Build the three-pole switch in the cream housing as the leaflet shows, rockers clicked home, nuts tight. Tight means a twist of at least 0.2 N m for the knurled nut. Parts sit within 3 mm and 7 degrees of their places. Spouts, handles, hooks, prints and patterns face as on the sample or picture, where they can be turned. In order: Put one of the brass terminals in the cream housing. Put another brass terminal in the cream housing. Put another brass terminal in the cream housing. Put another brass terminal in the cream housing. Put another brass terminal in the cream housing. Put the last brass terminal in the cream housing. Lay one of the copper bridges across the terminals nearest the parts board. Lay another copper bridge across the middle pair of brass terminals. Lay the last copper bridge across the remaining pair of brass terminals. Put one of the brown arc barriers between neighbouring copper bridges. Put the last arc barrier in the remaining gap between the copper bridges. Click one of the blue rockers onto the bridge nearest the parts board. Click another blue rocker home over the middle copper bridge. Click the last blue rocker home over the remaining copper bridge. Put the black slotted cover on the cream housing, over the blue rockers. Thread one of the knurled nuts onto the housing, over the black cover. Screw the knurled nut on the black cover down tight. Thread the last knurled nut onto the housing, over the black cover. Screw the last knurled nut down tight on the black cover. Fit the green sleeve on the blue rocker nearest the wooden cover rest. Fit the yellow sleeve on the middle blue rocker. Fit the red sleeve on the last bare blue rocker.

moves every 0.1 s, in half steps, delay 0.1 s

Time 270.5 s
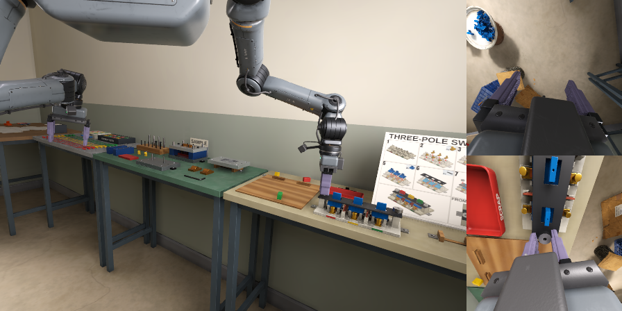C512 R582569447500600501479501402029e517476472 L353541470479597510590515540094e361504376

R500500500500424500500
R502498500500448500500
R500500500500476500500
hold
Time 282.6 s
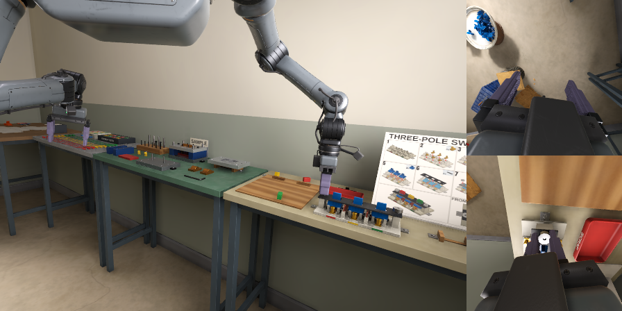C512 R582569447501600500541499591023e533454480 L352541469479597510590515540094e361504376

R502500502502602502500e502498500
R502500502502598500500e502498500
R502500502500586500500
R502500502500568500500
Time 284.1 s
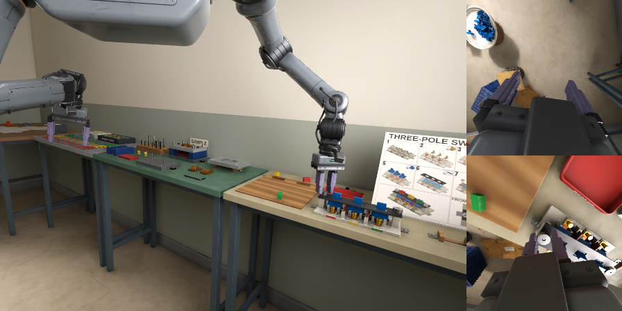C512 R582569447501600501599499514029e536451480 L353541470479597510590515540094e361504376

R500500498500458500500e482524499
R500500500500432500500
R498500500500414500500
R500500502500404498500
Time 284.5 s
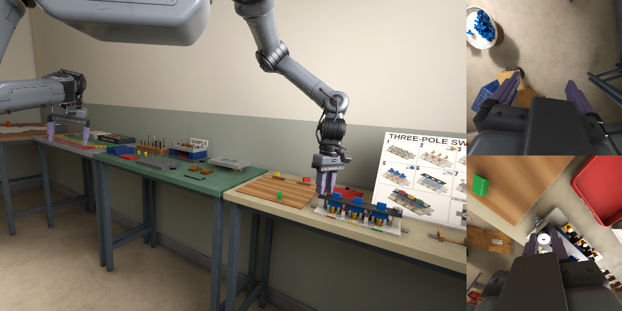C512 R582569447500600501590499543029e533455480 L353541470479597510590515540094e361504376

R500500500500402498500
R500500500500400500500
R500502500500400500500
R500502500500402498500
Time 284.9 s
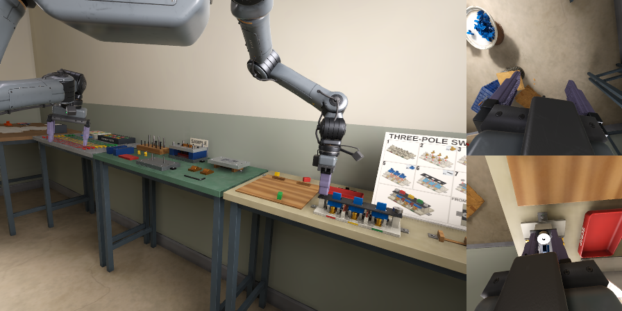C512 R582569447500600501536499593029e526463478 L353541470479597510590515540094e361504376

R500500500500402498500
R500500500500400500500
R500500500500400500500
R500500500500402498500
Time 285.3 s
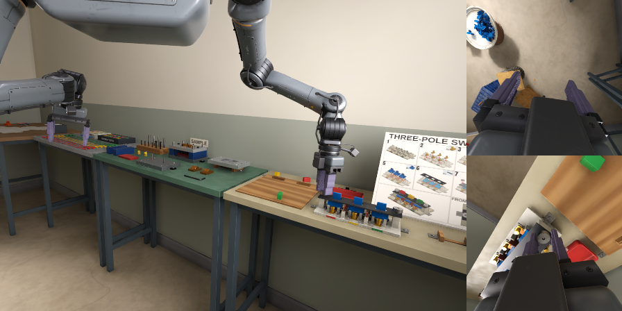C512 R582569447500600501461499592029e520471475 L353541470479597510590515540094e361504376

R500500500500402498500e488518490
R500500500500400500500e499506496
R502500500500400500500e502502498
R502500500500402498500e502498502
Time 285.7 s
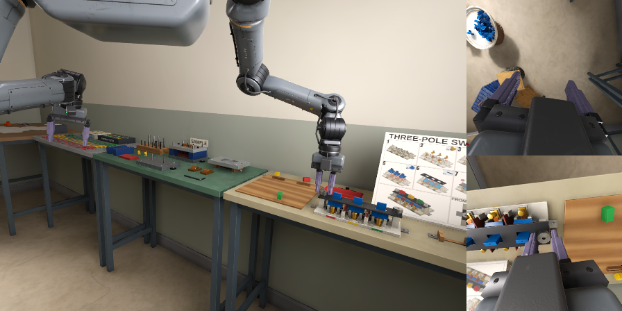C512 R582569447501600501408500539029e517476472 L353541470479597510590515540094e361504376

R500500500500402498500e500502498
R500500500500400500500e500500500
R500500498498400500500e502500500
R500500500500402498500e498502498
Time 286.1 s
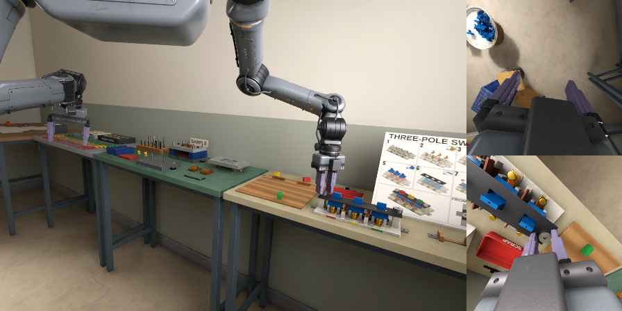C512 R582569447501600501407501464029e517476472 L353541470479597510590515540094e361504376

R500500500500400498500e500498500
R500500500500400500500e500502498
R500500502500400500500e502502500
R500500500498400498500e500500502
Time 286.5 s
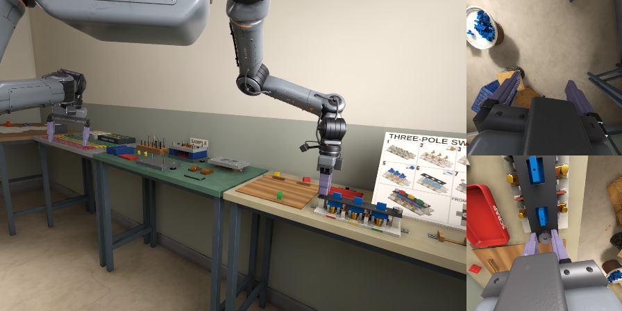C512 R582569447501600501457501410029e517476472 L353541470479597510590515540094e361504376

R500500500500402498500e500498502
R500500500500400500500e503494504
R500500500500400498500e497504496
R500500500500408498500e498502498
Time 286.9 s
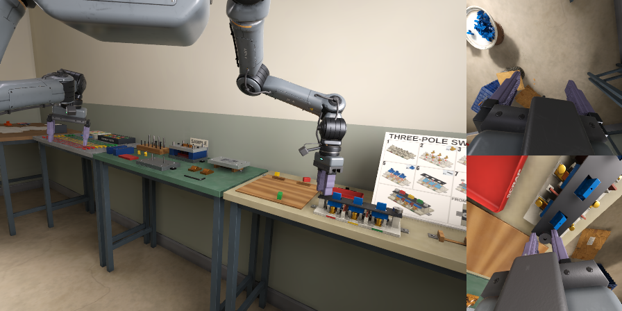C512 R582569447501600501532501405029e517476472 L353541470479597510590515540094e361504376

R498500498498424500500
R500498502498448500500
R500500500500476500500
R500502500
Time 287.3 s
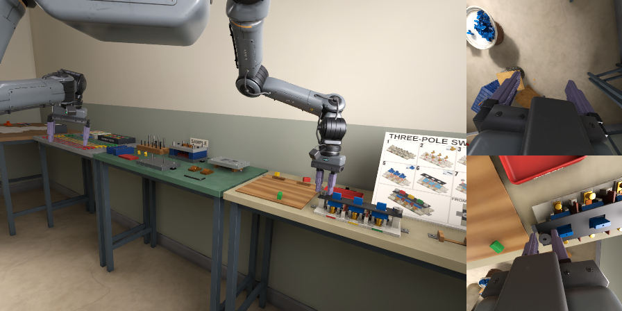C512 R582569447500600501579500438029e516478471 L353541470479597510590515540094e361504376

hold
R500500500500500500471
hold
hold
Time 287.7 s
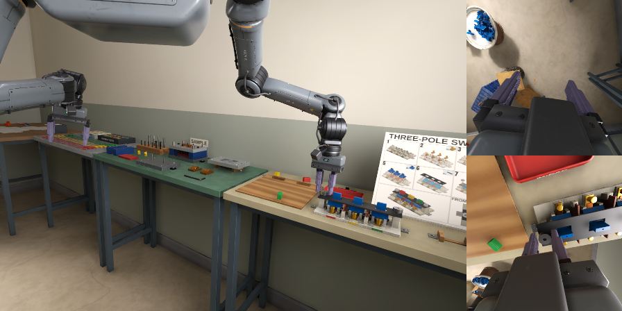C512 R582569447500600501580500441029e516478471 L353541470479597510590515540094e361504376

hold
hold
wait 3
R500500500500530500500e508484511
R500500500500560500500
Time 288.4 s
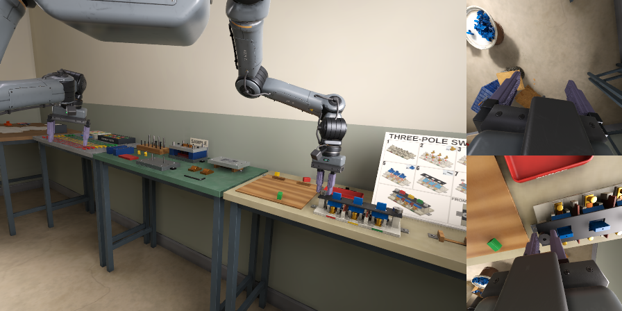C512 R582569447501600501580500441025e516478471 L353541470479597510590515540094e361504376

R500500500500582500500
R498500500500596502500
R498500502502602502500e526462520
R498500502502602502500
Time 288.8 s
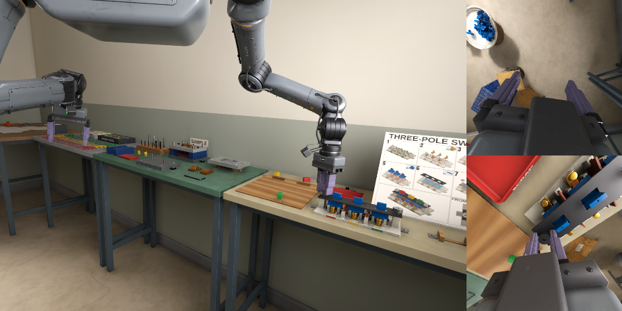C512 R582569447501600501533500406025e519472475 L353541470479597510590515540094e361504376

R498500502502602502500
R498500502502602502500e533456515
R499500504502602502500
R499500504502604502500
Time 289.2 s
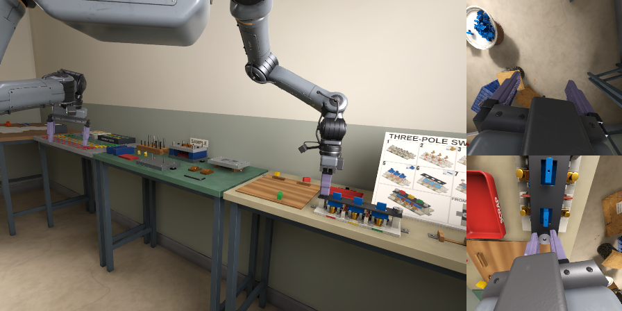C512 R582569446501600500456500410025e526463478 L353541469479597510590515540094e361504376

R499500504502602502500
R499500504502602500500e525470504
R499500506502602500500e514482502
R501500506502602500500e506496499
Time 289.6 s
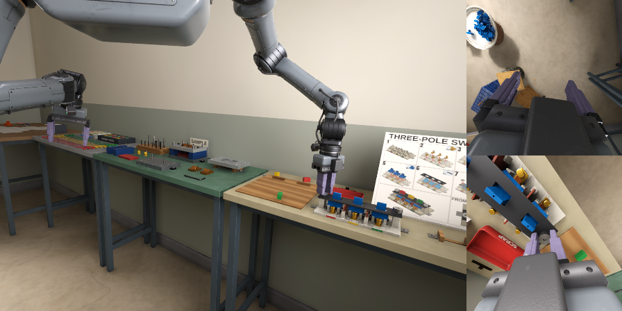C512 R582569446501600500405501468025e532455480 L353541469479597510590515540094e361504376

R501500506502602500500e500500500
R501500506504602499500e498506498
R501500506504602499500e500500500
R503498506502604502500e504498499
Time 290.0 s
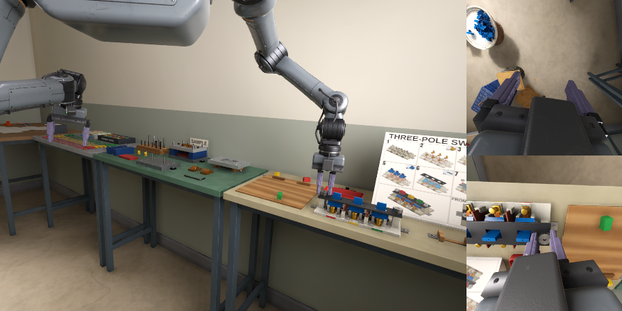C512 R582569446501600500411501545025e532455480 L353541469479597510590515540094e361504376

R503498506502604502500e506498499
R503498506502602500500e506496499
R503498506502602500500e506496499
R505498503502600500500e502502498
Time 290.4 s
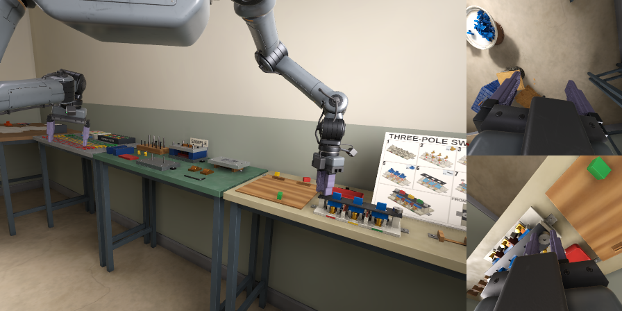C512 R582569446500600500470500595024e533454480 L352541469479597510590515540094e361504376

R505498503502588500500e502500500
R505498503502574500500e498502500
R505498503502562500500
R504498501502556500500e504496499
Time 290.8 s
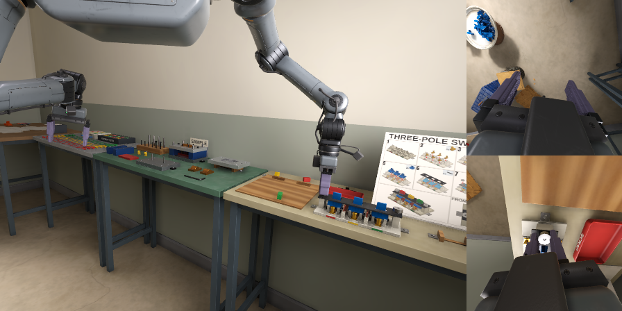C512 R582569447500600500537500593024e533454480 L352541469479597510590515540094e361504376

R504498501502548500500e494504501
R504498501502536498500
R504498501502518498500
hold
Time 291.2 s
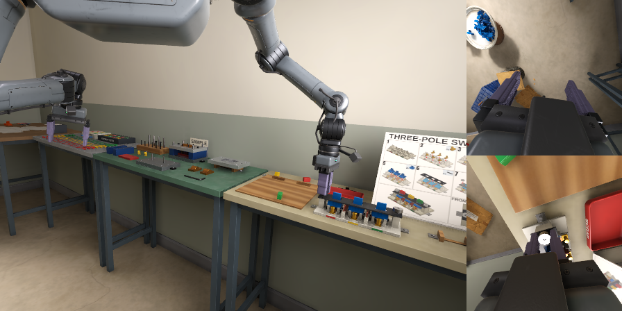C512 R582569447500600500567500574024e533454480 L352541469479597510590515540094e361504376

hold
R504498501502518498500
R504498501502534498500e498500500
R504498501502536500500e490510500
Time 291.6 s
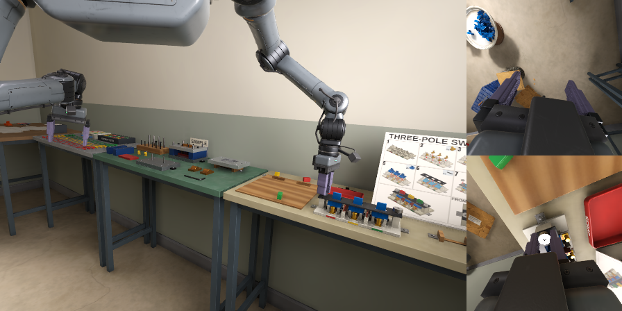C512 R582569447500600501573500569024e534453480 L352541469479597510590515540094e361504376

R502498502500530500500
R502498500500518498500
hold
hold
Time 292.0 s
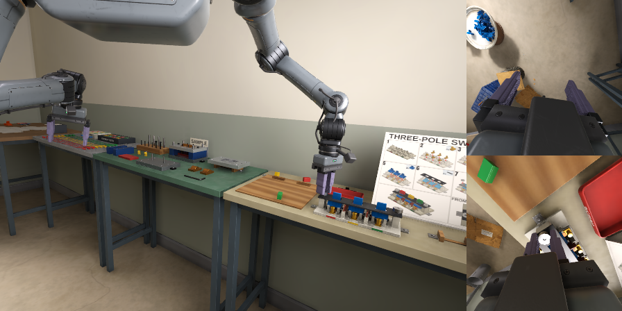C512 R582569447500600501585499553025e533454480 L353541470479597510590515540094e361504376

hold
hold
R504498499
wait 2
R504496499500520500500
R504496499500536500510
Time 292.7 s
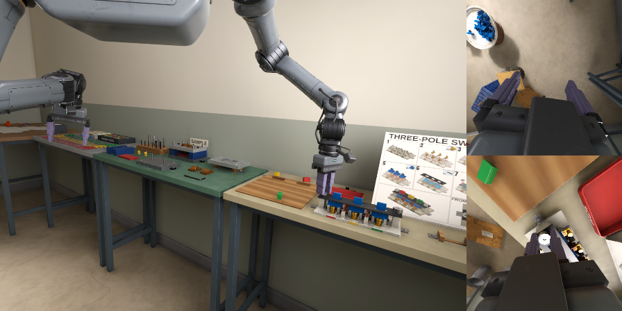C512 R582569447500600501586499550025e533454480 L352541470479597510590515540094e361504376

R504496499500526500505
hold
hold
hold
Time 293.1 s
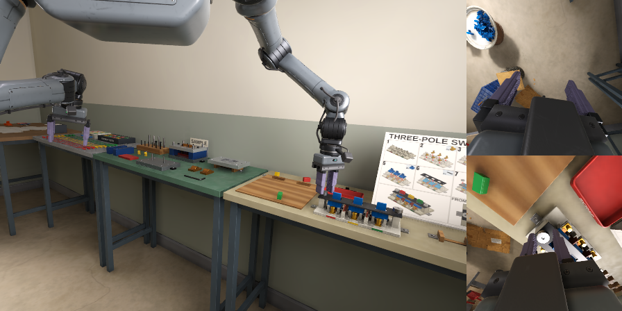C512 R583568447501600501593499537035e535452480 L353541470479597510590515540094e361504376

R498502500
hold
hold
R500498500
R500492500
